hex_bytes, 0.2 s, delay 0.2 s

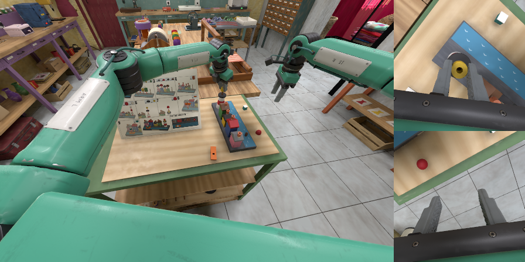R 375 368 534, -1 100 1, 14 0 99, 56. L 140 390 633, 27 94 22, 64 0 -77, 23. Base. Camera 555, 0 76 65, 100 0 0

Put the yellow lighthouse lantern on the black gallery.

8008008008008008007E7803801805800800800FFF800800800
